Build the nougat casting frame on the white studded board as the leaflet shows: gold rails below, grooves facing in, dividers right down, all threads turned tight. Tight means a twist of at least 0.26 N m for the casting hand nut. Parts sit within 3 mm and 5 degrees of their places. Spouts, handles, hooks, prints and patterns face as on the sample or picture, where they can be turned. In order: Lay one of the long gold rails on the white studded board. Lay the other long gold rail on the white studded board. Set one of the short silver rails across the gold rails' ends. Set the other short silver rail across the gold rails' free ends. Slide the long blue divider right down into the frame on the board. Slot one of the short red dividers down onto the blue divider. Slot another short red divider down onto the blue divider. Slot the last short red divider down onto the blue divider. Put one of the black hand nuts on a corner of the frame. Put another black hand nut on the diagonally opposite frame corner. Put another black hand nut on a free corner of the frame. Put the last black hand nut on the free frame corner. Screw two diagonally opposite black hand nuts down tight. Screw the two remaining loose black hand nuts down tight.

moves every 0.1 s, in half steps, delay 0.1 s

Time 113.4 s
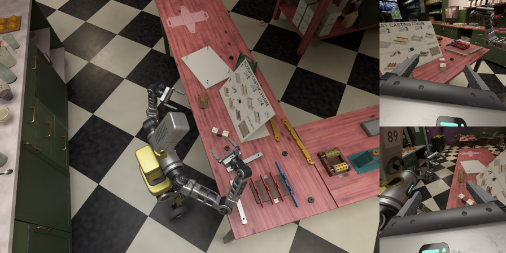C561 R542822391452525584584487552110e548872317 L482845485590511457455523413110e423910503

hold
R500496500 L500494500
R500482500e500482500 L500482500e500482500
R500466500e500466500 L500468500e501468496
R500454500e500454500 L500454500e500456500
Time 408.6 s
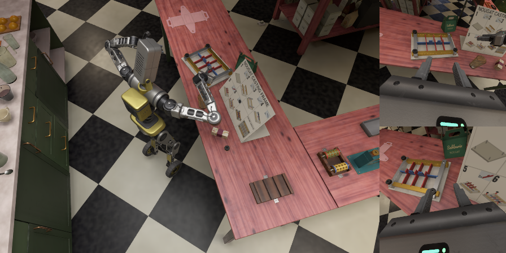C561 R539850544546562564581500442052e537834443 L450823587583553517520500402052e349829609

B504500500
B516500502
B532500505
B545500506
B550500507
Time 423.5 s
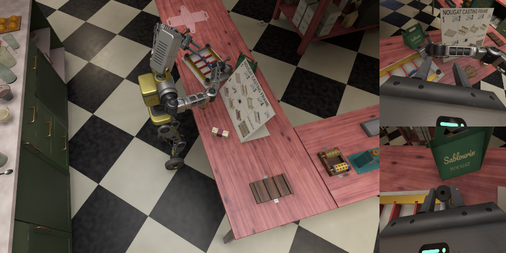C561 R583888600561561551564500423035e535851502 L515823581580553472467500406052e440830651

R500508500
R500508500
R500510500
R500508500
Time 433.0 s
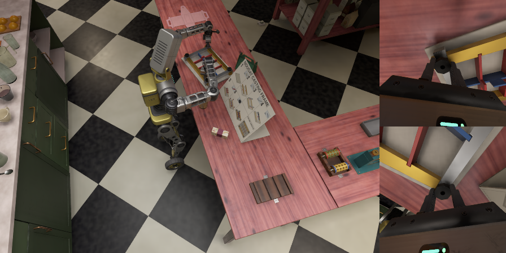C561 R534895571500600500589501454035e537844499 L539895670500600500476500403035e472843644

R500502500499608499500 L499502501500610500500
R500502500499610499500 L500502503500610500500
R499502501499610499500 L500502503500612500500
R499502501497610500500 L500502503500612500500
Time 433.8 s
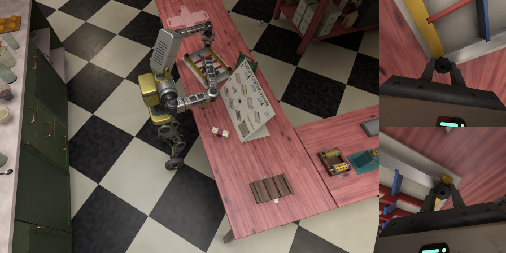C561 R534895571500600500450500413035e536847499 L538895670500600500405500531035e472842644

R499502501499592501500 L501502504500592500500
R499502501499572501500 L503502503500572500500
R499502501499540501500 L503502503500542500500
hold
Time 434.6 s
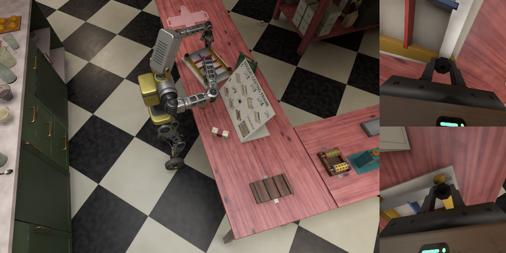C561 R534895571500600500408500460044e536848499 L538895670500600500443500582047e471842644

hold
hold
R501500499500486500500 L499498499500484500500
R501500501500460500500 L500500500500460500500
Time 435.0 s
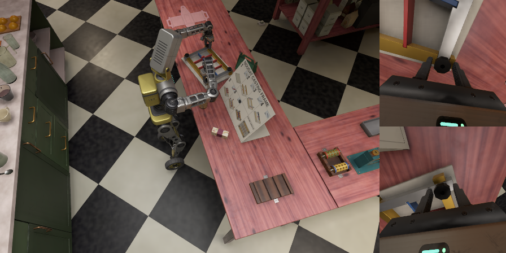C561 R534895571500600500410500456050e536848500 L539895670500600500439500579050e472842644

R501500501500434500500 L500502500500434500500
R500500500500412500500 L501500499500412500500
R501500499500400500500 L500500500500400500500
R500500500500396500500 L500500500500398500500
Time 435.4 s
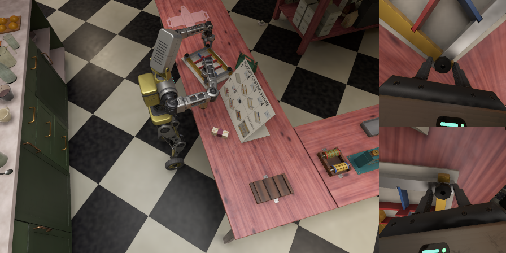C561 R534895571500600500451500413050e536846500 L539895670500600500405500531050e472843644

R500500500500396500500 L500500500500396500500
R500498500500396500500 L500500500500396500500
R500498500500396500500 L500500500500396500500
R500500500500396500500 L500500500500396500500
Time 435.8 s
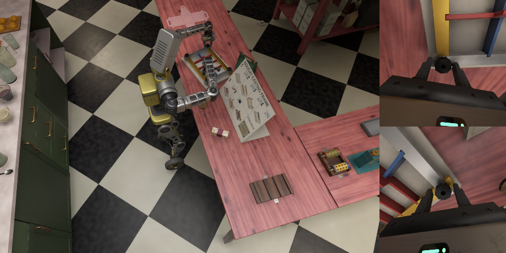C561 R534895571500600500525500403050e537844499 L539895670500600500410500456050e472843643

R500500500500396500500 L500500500500396500500
R500500500500396500500 L500500500500396500500
R500500500500394500500 L500500500500394500500
R500500500499394501500e500500500 L500500500500394500500
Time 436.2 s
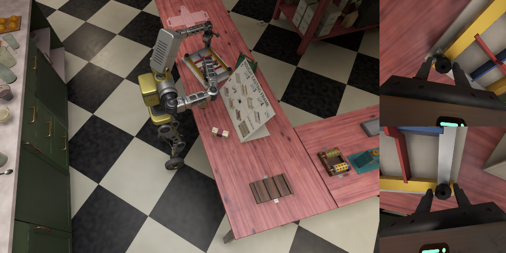C561 R534895571501600500586500449050e537842499 L539895670500600499466499406050e472844643

R500500500499396501500 L500500500500396500500e497492503
R500500500500396500500 L500500500501396501500
R500500500500396500500 L500498500500396500500
R500500500500396500500 L500500500500396500500
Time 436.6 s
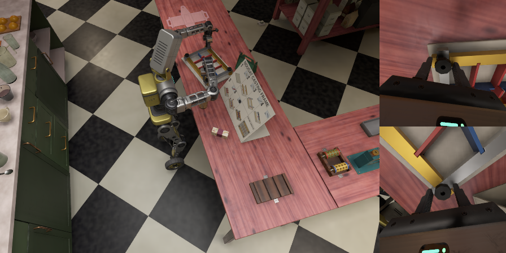C561 R534895571500600500597500523050e537842499 L539895670500600500542500409050e472843644

R500500500500396500500 L499500501500396500500
R500500500500396500500 L500500500500396500500
R500500500500396500500 L500500500500394500500
R500500500500396500500 L500500500500394500500
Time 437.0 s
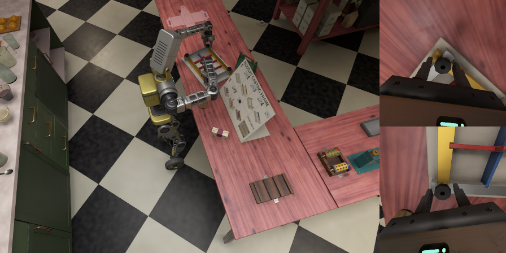C561 R534895571501600500554500584050e537841499 L539895670500600500593500464050e471843644

R500500500500394500500 L500500500500396500500
R500500500499394501500 L500500500500396500500
R500500500499396501500 L500500500500396500500
R500500500500396500500 L500500500500396500500
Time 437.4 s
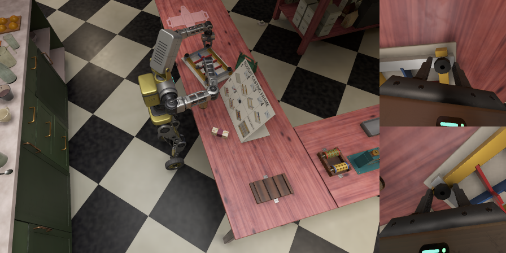C561 R534895571500600500479500598050e537840499 L539895670500600500592500540050e471844644

R500498500500396500500 L500498500500396500500
R500498500500396500500 L501498499499396501500
R500500500500404500500 L501500499499404501500
R500500500500420500500 L500502500500420500500
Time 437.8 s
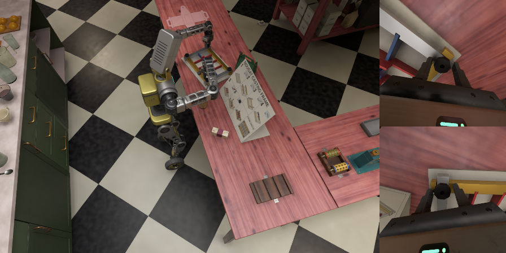C561 R534895571500600500418500557050e537840499 L539895670500600500540500592050e472844643

R500500500500448500500 L499500501500448500500
R500500500500476500500 L499500501500476500500
hold
hold
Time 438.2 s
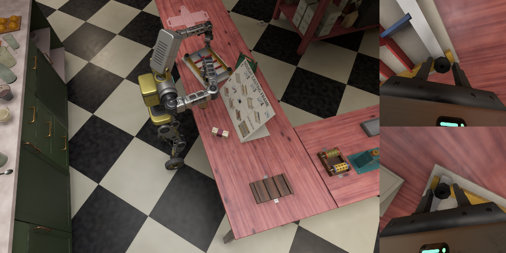C561 R534895571500600500406500535050e537839499 L539895670500600500517500599050e472844643

R500500500500502500460 L500500500500500500460
R500500500500500500460 L500500500500500500460
R500500500500500500462 L500500503500500500465
hold
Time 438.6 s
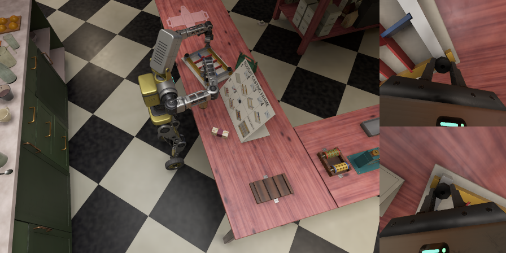C561 R534895571500600500407500536035e537839499 L539895670500600500517500599035e472844643

R500500500500514500500 L501500501501514499500
R500502500500538500500 L500500503500540500500
R500502500500566500500 L500500503500566500500
R500502500500588500500 L500502503501588499500
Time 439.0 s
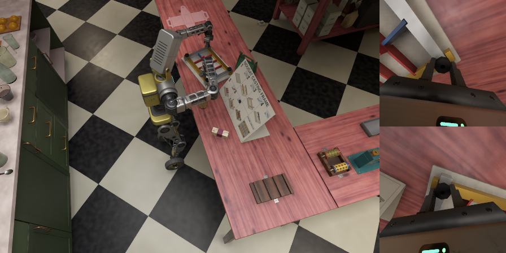C561 R534895571500600500420500559035e537839499 L539895670500600500542500591035e472844643

R499502501500600500500 L500502503501600499500
R499502501500604500500e499514501 L500502503500604500500
R499504501500604500500 L501502501500606500500
R499504501500604500500 L501502501501606499500
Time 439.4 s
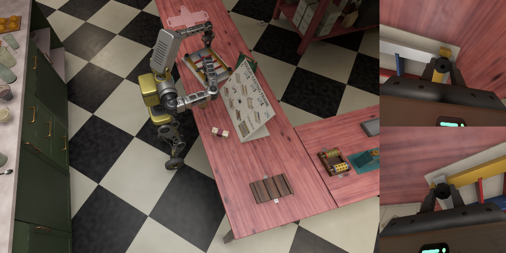C561 R534895571500600500482500598035e537841499 L539895670500600500593500537035e472844643

R499504501500606500500 L501502501500606500500
R499504501500606500500 L501502501500604500500
R499504501500604500500 L501502501500604500500
R499504501500604500500 L501502501500604500500
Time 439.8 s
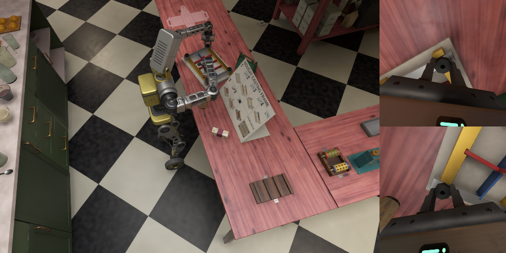C561 R534895571500600500556500583035e537842499 L539895670500600500592500462035e472843644

R499504501500604500500 L501502501500606500500
R500504503500604500500 L501502501500606500500
R500504503500606500500 L501502501500604500500
R500504503500606500500 L501502501500604500500
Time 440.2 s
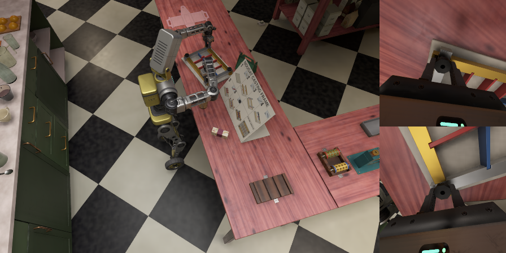C561 R534895571500600500598500520035e537843499 L538895670500600500539500408035e472843644

R500504503500604500500 L501502501500606500500
R500504503500604500500 L501502501500606500500
R500504503500606500500 L501502501500604500500
R500504503500606500500 L501502501500604500500
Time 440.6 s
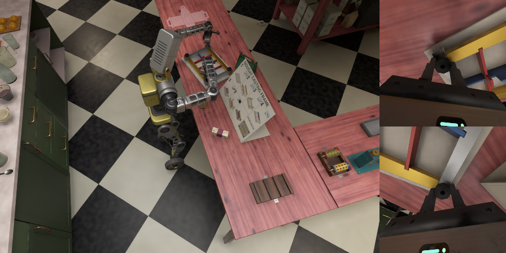C561 R534895571500600500584500445035e537844499 L539895670500600500464500407035e472843644

R500504503500604500500 L501502501500606500500
R500504503500604500500 L501502501500606500500
R501504501500604500500 L501502501500604500500
R501504501500606500500 L501502501500604500500
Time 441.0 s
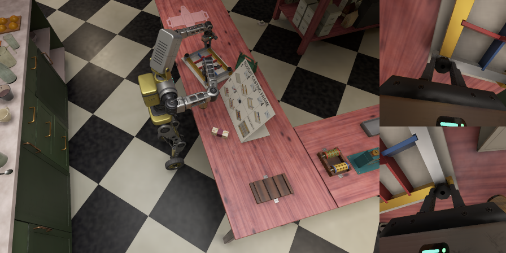C561 R534895571500600500522500402035e537845499 L539895670500600500409500459035e471842644

R501504501500606500500 L501502501500604500500
R501504501500604500500 L501502501500604500500
R501502501500604500500 L500502500500604500500
R501502501500606500500 L500502500500606500500
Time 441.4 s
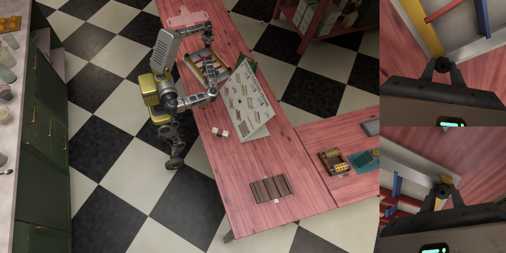C561 R534895571500600500447500415035e537846499 L539896670500600500406500534035e471842644

R501502501500596500500 L500502500500596500500
R501502501500580500500 L500502500500580500500
R500502500500554500500 L500502500500554500500
R500502500500524500500 L500502500500524500500
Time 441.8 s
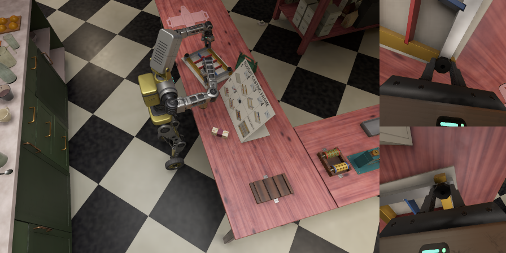C561 R534895571500600500409500458035e536847499 L539896670500600500441500580035e471842644

hold
hold
R500502500500500500515 L500502500500500500515
hold
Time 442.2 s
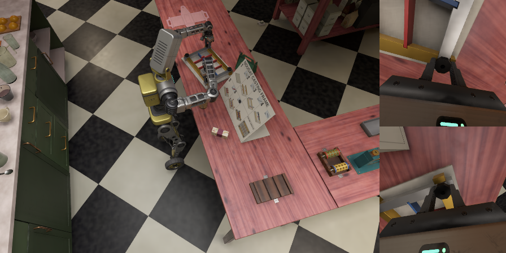C561 R534895571500600500408500461041e536847499 L539896670500600500443500582050e471842644

hold
hold
R500500500500494500500 L501500501500496500500
R500500500500474500500 L501500501500474500500
